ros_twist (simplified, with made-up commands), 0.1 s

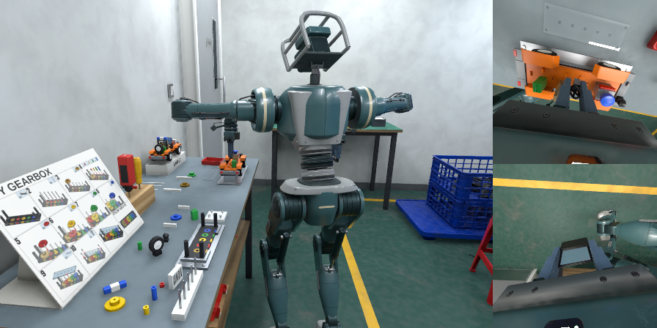R 324 -248 874, 0 -1 -100, -100 0 0, 51. L 302 317 908, -5 2 -100, 96 -29 -6, 17. Base. Camera -1237 469 1298, 95 -14 -27, -15 -99 -1

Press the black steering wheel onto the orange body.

right_twist: {linear: {x: 0.000, y: 0.000, z: 0.000}, angular: {x: 0.00, y: 0.00, z: 0.00}}
right_gripper: {position: 0.042}
left_twist: {linear: {x: 0.002, y: 0.001, z: 0.004}, angular: {x: -0.04, y: 0.07, z: 0.04}}
left_gripper: {position: 0.000}
cmd_vel: {linear: {x: 0.000, y: 0.000}, angular: {z: 0.00}}
